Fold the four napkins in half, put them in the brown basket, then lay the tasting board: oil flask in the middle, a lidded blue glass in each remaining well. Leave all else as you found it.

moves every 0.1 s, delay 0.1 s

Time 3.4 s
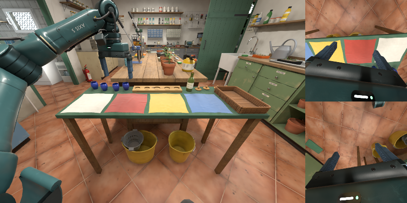C532 R621558276499600500404499529110e620506201 L460538361500600500404500528110e412515314 E517532

hold
R500498500 L500498500
R500492500e500492500 L500492500e500492500
R500485500e500484500 L500485500e500484500
R500479500e500480500 L500479500e500480500
R500475500e499478500 L500475500e502478500
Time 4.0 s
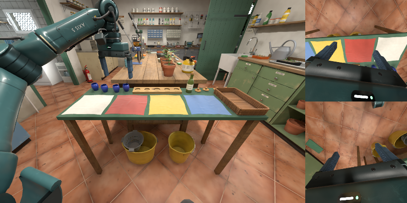C532 R621557276499600500404499529110e620506201 L460537361500600500404500528110e412515314 E517532

R500475500e499478500 L500475500e502478500
R500479500e500479500 L500478500e501479500
R500481500e500480500 L500481500e499480500
R500480500e500480500 L500481500e500480500
R500480500e500481500 L500481500e500480500
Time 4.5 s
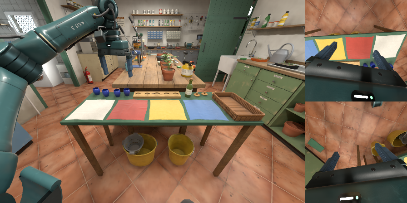C532 R621556276499600501404499529110e620505201 L460536361500600500404500528110e412515314 E517532

R500481500e500481500 L500481500e500481500
R500482500e500481500 L500482500e500481500
R500482500e500481500 L500482500e500482500
R500484500e501482500 L500483500e499482500
R500489500e502485500 L500488500e497485500
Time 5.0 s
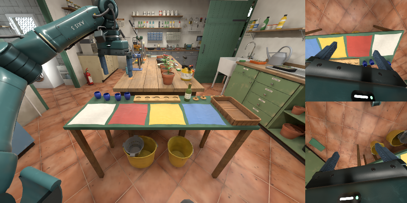C532 R621556276499600500404499529110e620507201 L460536361500600500404500528110e412516314 E517532

hold
hold
hold
hold
hold
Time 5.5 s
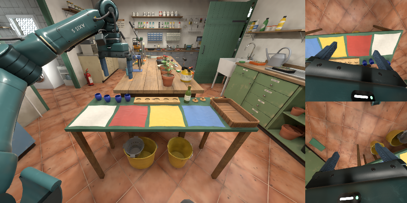C532 R621558276499600500404499529110e620506201 L460538361500600500404500528110e412515314 E517532

R500499500
B501502501
B504506503
B506510505
B508514507
B510517508
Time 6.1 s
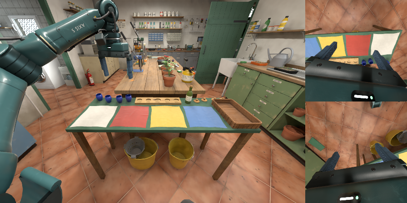C532 R621557276499600501404499529110e620506202 L460537361500600500404500528110e411515314 E517532

L500500500 B513520509
B514524511
B516527513
B518530514
B519532515
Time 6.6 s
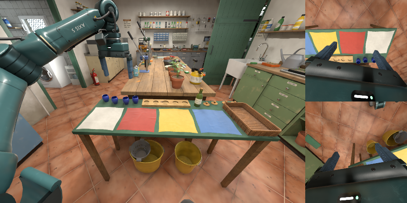C532 R621557276499600501404499529110e619506203 L460537361500600500404500528110e410515315 E517532

B520534517
B520535517
B521536517
B522537518
B522538518
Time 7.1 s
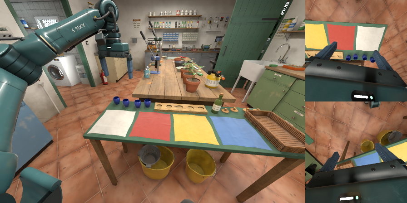C532 R621557276499600500404499529110e620506201 L460537361500600500404500528110e412515314 E517532

B522538518
B523538518
B522537518
B521536517
B520534517
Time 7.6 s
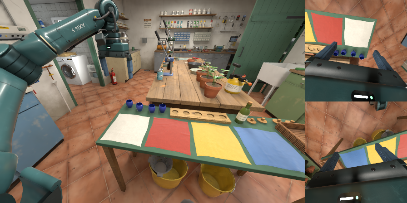C532 R621557276499600500404499529110e620506201 L460538361500600500404500528110e412515314 E517532

B519532516
B518531515
B517528513
B515525512
B513521510
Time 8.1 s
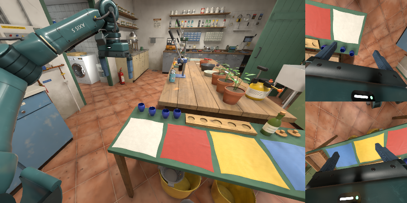C532 R621557276500600500404499529110e620506200 L460538361500600500404500528110e412515314 E517532

B511518509
B509515507
B506511505
B504507503
hold
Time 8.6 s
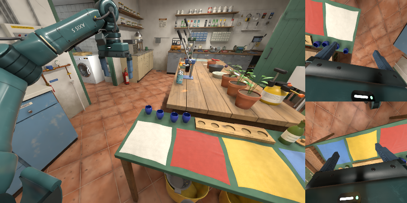C532 R621557276500600500404500529110e620506201 L460538361500600500404500528110e412515314 E517532

hold
hold
hold
hold
E496503
E478517
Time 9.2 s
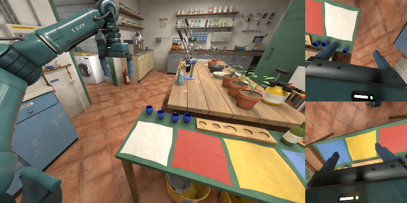C532 R621557276499600500404499529110e620506201 L460537361500600500404500528110e412515314 E517532

E453536
E436549
E440546
hold
hold
